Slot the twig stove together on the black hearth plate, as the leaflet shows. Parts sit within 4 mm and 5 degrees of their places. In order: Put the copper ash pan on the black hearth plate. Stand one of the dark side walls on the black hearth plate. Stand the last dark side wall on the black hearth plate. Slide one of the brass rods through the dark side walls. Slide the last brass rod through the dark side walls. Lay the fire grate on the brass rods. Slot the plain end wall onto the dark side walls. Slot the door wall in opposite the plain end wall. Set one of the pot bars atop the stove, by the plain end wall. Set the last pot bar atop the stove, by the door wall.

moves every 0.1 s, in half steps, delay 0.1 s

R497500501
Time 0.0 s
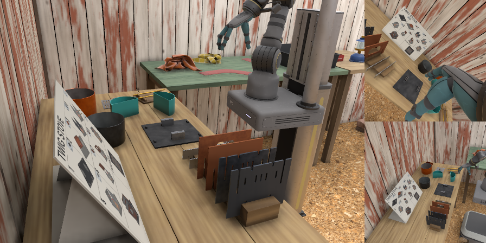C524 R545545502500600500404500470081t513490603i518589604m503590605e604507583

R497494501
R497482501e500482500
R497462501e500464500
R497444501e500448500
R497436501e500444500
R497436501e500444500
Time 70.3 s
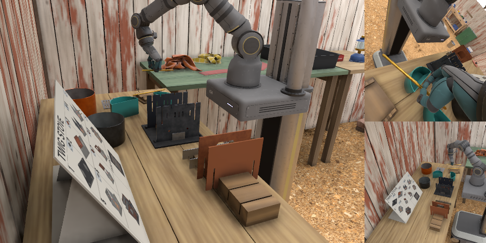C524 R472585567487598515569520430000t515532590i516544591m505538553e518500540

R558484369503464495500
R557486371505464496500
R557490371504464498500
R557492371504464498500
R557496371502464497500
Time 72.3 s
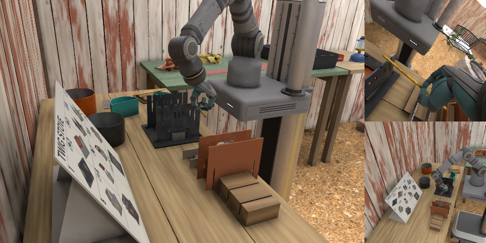C524 R518591460478597509594519528000t515532590i516544591m505538553e541502500

R509618484500484500500
R497612510
R492590521
R492566521499498502500
R495538516
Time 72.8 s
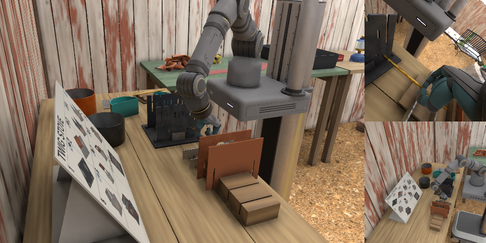C524 R520611457477597508591519536000t515532590i516544591m505538553e538511493

R497518510
hold
hold
hold
R499502502510502503500
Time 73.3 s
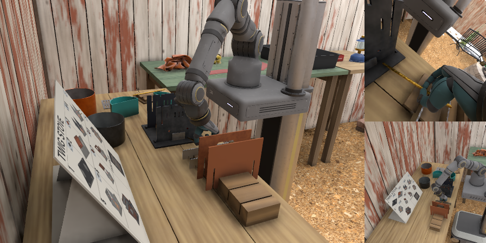C524 R519616459476597507591519537000t515531590i516544591m505538553e537513492

R499502502521502508500
R500504504528504512500
R500504504530504513500
R500504504528502512500
R498502503524502510500e520534474
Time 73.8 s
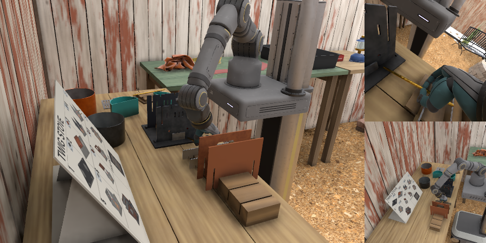C524 R519617460471593521591519538000t515531590i516544591m505538553e539518488

R498504503518502508500
R498504503
hold
hold
hold
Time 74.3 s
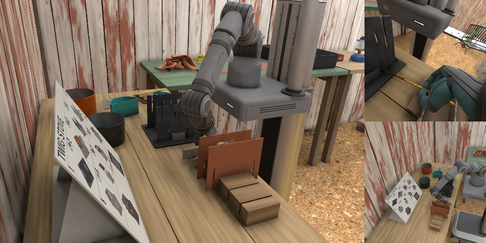C524 R519616460468590530590519539000t515531590i516544591m505537552e541521486

R498506503515502506500
R498510503527504513500
R498510503530506515500
R496512502525504512500
R495514504516502509500
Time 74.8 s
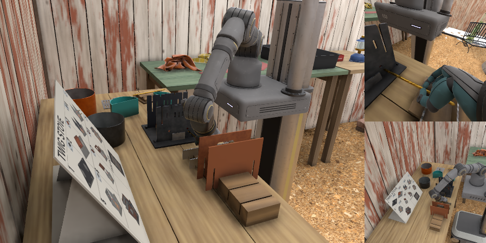C524 R519616461465584541590519539000t515531590i516544591m505537552e542525484

hold
hold
R494514503504502505500
hold
hold
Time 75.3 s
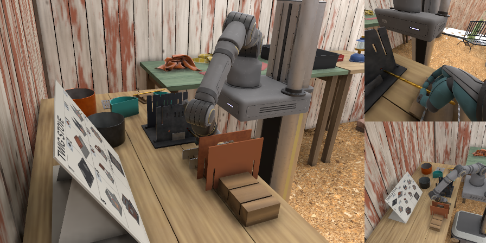C524 R519616461464582545590518540000t515531590i516544592m505537551e543528482

hold
R493516505504500505500
R490520508508502507500
R488524509511502509500
R498500499500500500500
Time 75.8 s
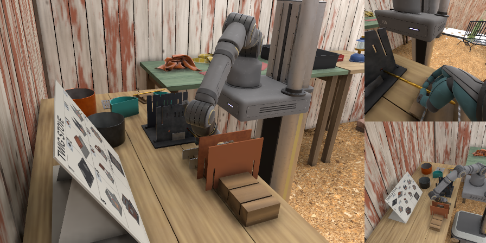C524 R519616461463580547590518540000t515531590i516544592m505537551e543529482

hold
hold
hold
hold
hold
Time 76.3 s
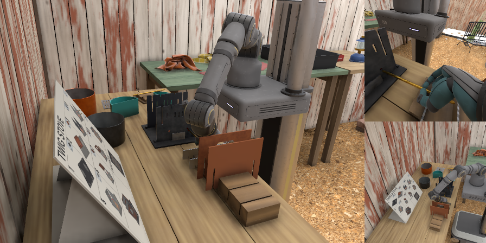C524 R519615460464582545590518540000t515531590i516544592m505537552e542528482

R499500497
R501500494
R501500491500500500500
R501500494
R500500496
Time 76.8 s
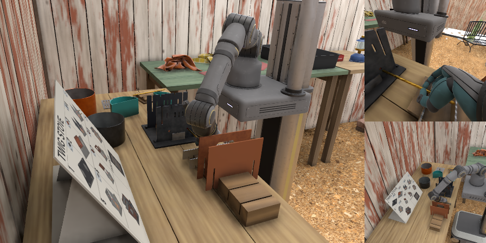C524 R520615459464581545590518540000t515531590i516544592m505538552e543529482

hold
hold
hold
R501512503512498507500
R503522506521498512500
R505528507524496514500
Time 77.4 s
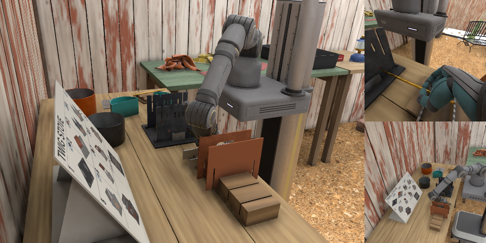C524 R519615459462580547590519540000t515531590i516544592m505538553e543532481

R509534505522496510500
R500502493499500497500
hold
hold
hold
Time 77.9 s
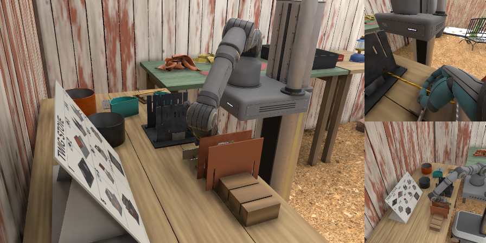C524 R519615459461579548589519541000t515531590i516544592m505538552e543532481

hold
hold
hold
R497494501493502496500
R498486503485502494500
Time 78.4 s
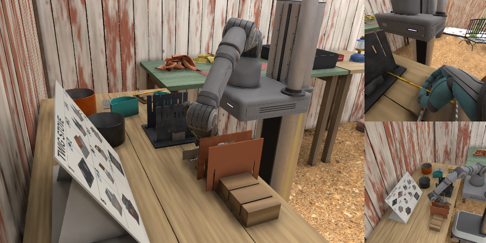C524 R519615459461579548589519541000t515531590i516544592m505538552e543531481

R498476508476504490500
R497470512468504488500
R499470513468506488500
R498474511472504488500
R499480509480504491500
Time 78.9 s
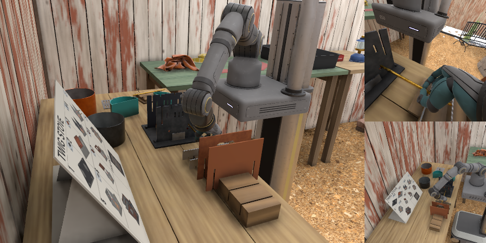C524 R519611460468589534592520534000t515531590i516544592m505538553e541518487

R499486506485502494500
hold
hold
hold
hold
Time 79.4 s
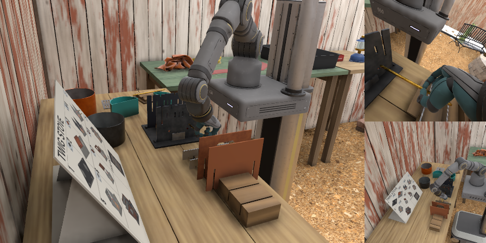C524 R519609460472592527593519532000t515531590i516544592m505538553e540514490

hold
hold
R498500503
hold
hold
hold
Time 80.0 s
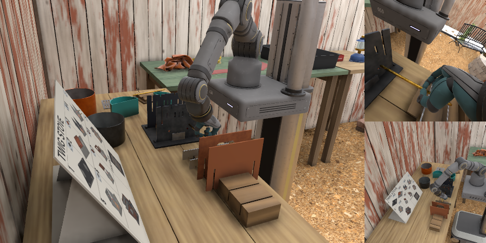C524 R519609460472592527593519532000t515531590i516544592m505538553e540514490

hold
R497504505493500496500
R498510508485500494500
R497512510483498493500
R496508507485498494500
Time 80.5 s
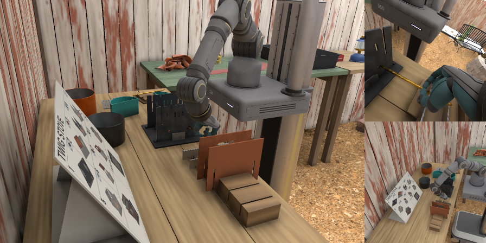C524 R519611461474594521593518531000t515531590i516544592m505538553e539513492

R498504503
hold
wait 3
R498500503
R497500505
R496500507
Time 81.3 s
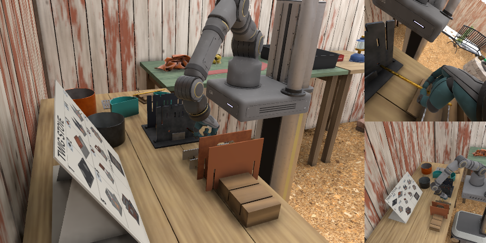C524 R519611461476595518593518531000t515531590i516544592m505538553e538512493

R496500507
R495500509
R494500510
R494500515
R494500515
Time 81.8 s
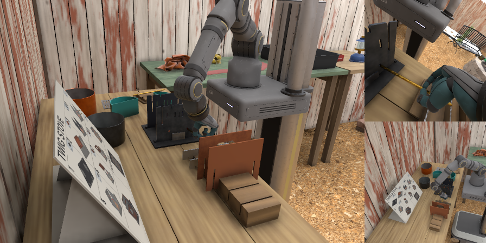C524 R518612462476595518593518531000t515531590i516544592m505538553e537512493

R496500511
hold
hold
hold
R495502513
R491504527
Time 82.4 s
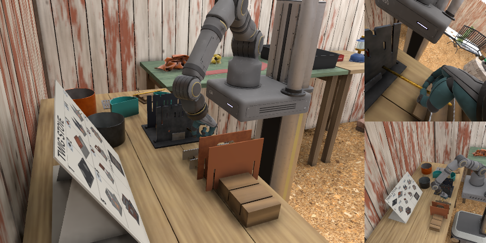C524 R517612464476595518593518531000t515531590i516544592m505538553e537511494

R484508544
R479510555e497488512
R475510562
R473510565
R474510564502500501500
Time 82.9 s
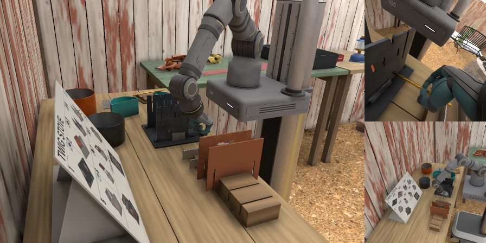C524 R514614473476595518593518531000t515531590i516544592m505538553e536509496

R476510560
R480508551
R484506539
R488504528t503510495i502491495
R493502517
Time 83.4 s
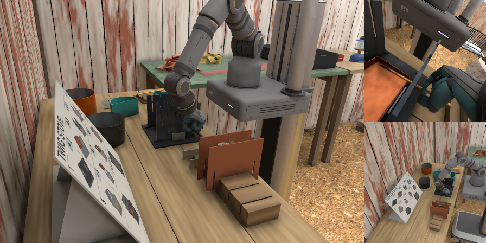C524 R510616484475595518593518531000t515531590i516544592m505538553e534507499

hold
hold
hold
hold
Rt501505497i501495497
Rt500500499i500499500
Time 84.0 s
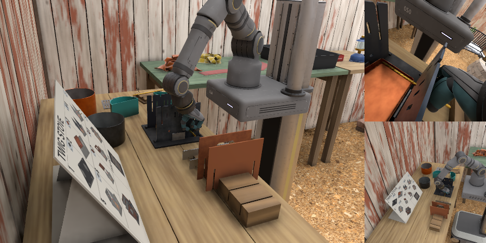C524 R509616485475595518593518531000t516531590i516544592m505538553e533507499

Rt500499500i500501500
Rt500498500i500502500
R499500502t500498500i500503500
Rt500497500i499503500
Rt500492502i499509500m500499503
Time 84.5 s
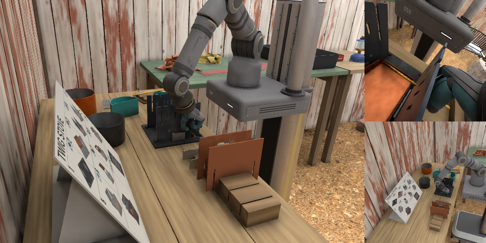C524 R509616485475595518593518531001t516529590i516547592m505538553e533507499

Rt499493501m500500505
Rt499497500m500500505
Rm500500505
Rm500500504
Rm500499504
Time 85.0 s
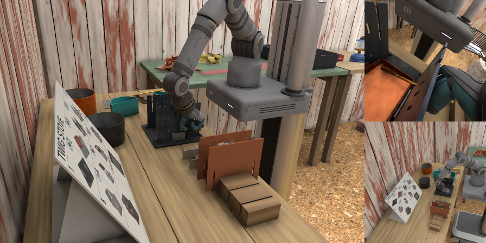C524 R509616485475595518593518531010t515524591i515555592m505537559e533507499

hold
hold
hold
R501496494492500498500
R506492485482498494500
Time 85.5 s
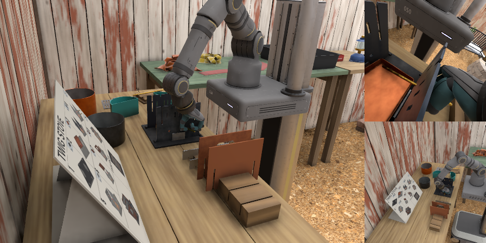C524 R509616485475595518593518531009t514524591i515555592m505536562e533507500

R511486474473498491500
R513484466467498490500
R512482463465498489500
R512484463467496490500
R510486471473496491500
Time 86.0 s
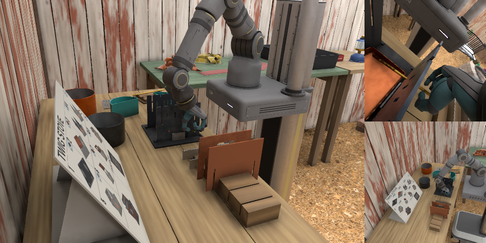C524 R512613478482598497594518529009t514524591i515555592m505536562e532503505

R508490479479498492500
R504494489
hold
hold
hold
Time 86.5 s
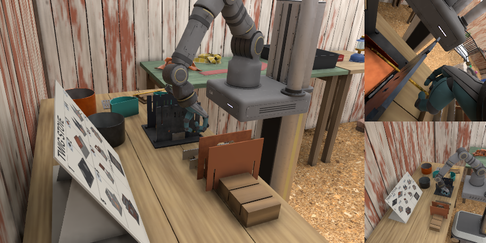C524 R513612474485598488594518528009t514524591i515555592m505536562e531502507

hold
R498498499498502499500
R498496496496506500500
R496496495
R495496497498506499500
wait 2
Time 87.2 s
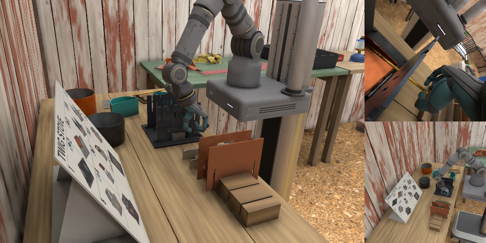C524 R513612474485598486595518525009t514524591i515555592m505536562e531502508

hold
hold
Rt500505500i500494500
hold
Ri501494500
Ri501494499
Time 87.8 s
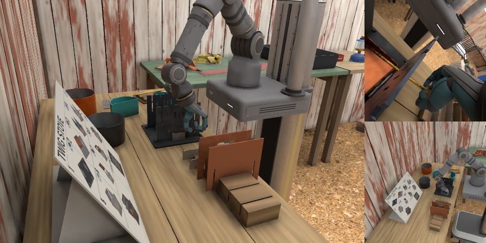C524 R513612474485598487595518524002t515528591i515550592m505536562e531502508

Rt500501500i501494499
Rt500501500i500495499
Rt500503500i500496500
Rt500499500i500499500
Rt500502498i500498498
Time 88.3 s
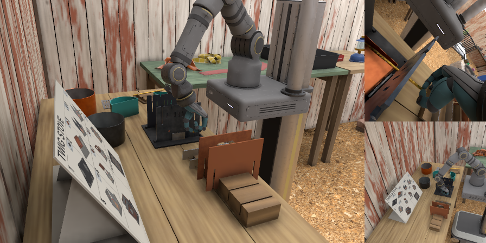C524 R513612474485598487595518524000t515530591i516544592m505536562e531502508

Rt501504497i501496497m500500498
Rt501506497i501495497m500500497
Rt501507497i501494497
Rm500500497
Rt501508496i502493496m500500497
hold
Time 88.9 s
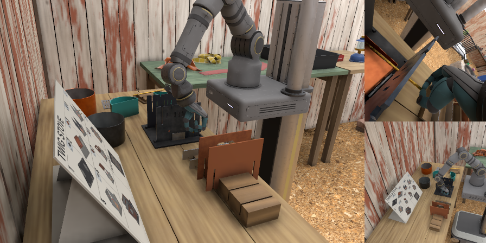C524 R513612474485598487595518524000t515529590i516544591m505536558e531502508

Rm500500497
hold
hold
R500502500505498503500m500501498
R503506499512496507500
R504512500522492510500
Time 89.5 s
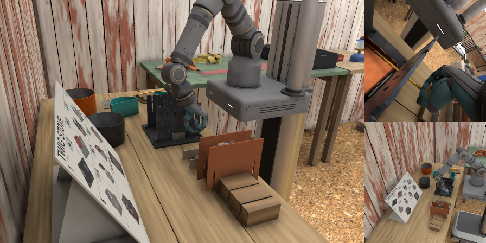C524 R513612473484598488595518525000t515529590i516543591m505537554e531502507

R506518501530488513500
R505520503534488513500e522530450
R503520506534488513500e524532451
R501516510529490510500
R499512513521492508500
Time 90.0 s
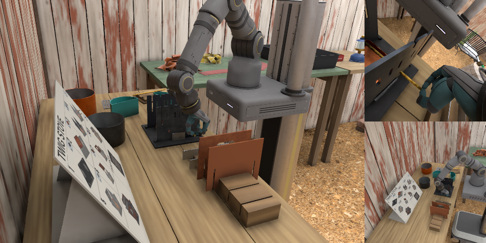C524 R514615474477597507591520536000t515529590i516543591m505537553e535507498

R497506512
R497504510
R496502507502500501500
R498500503
hold
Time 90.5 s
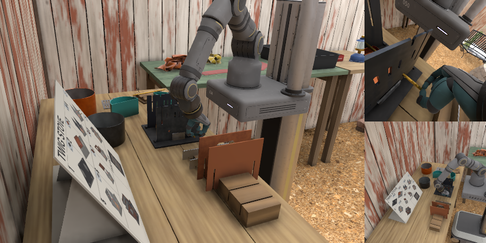C524 R513617476474596513590519539000t515529590i516543591m505537553e536509497

hold
R497494501490504497500
R495490501483510493500
R494490503483510493500
hold
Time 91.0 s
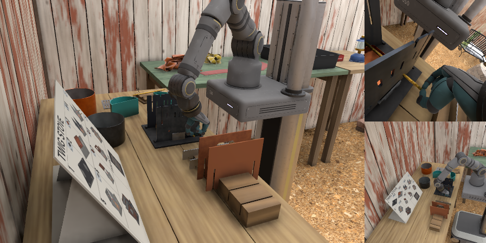C524 R513616476477597508592519535000t515529590i516543591m505537553e534507499

hold
hold
hold
R498500503
R497500505
R496500507
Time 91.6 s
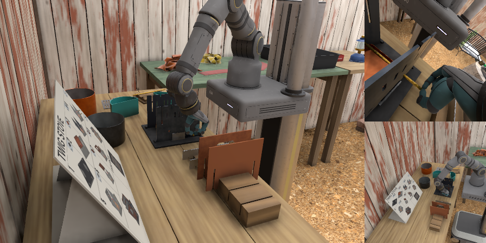C524 R513616477477597507592519533000t515529590i516543591m505537553e534506500

R495498509
R497498510
R495498513
R494500515
R499500502
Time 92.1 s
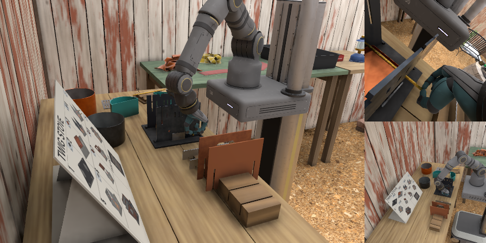C524 R512615478477597507592519533000t514530590i516543592m505537553e534506501

hold
hold
hold
hold
hold
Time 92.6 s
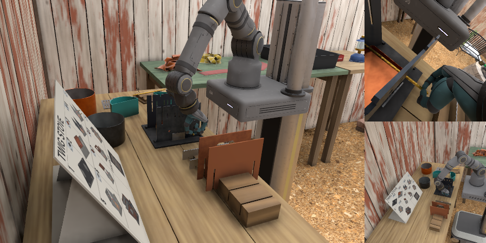C524 R512615477477597507592519533000t514530590i516543591m505537553e534506500

hold
hold
R503498495
R504498489
R504498489
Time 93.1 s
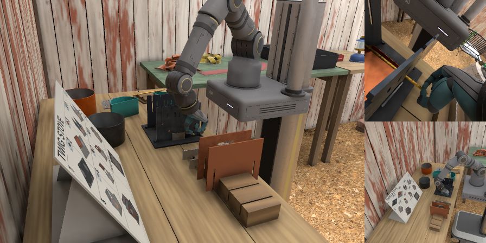C524 R512615477477597507592519533000t514530590i516543591m505537553e534506500

hold
hold
hold
hold
R500504500509498505500
R502510501518496508500
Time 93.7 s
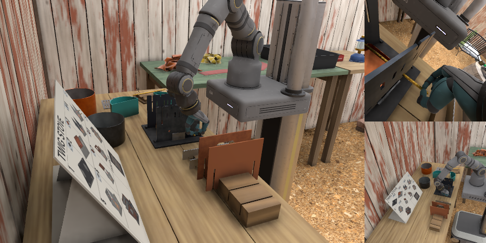C524 R513615476477597507592519533000t514530590i516543591m505537553e534507500

R502510501518496508500
hold
hold
R499500502t502507498m500501499
hold
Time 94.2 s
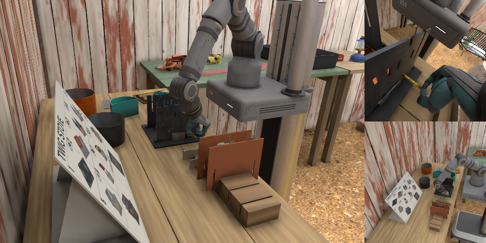C524 R513617476473595515591520537000t514530590i516543591m505538553e535509496

hold
R497496501493504496500
R495492501487508495500
R495492501487508495500
hold
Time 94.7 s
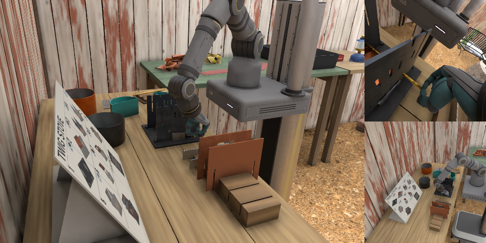C524 R513616476476596511592520533000t515530590i516543592m505538553e534508498

hold
hold
R502502504506494501500
R505506503513488505500
R505506503513488505500
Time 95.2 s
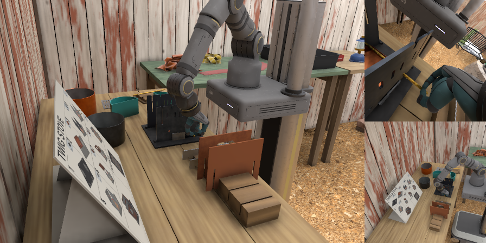C524 R513616476475596512592519535000t515530590i516543592m505538553e535508498

hold
hold
hold
R496496502492504498500
R495492501485510494500
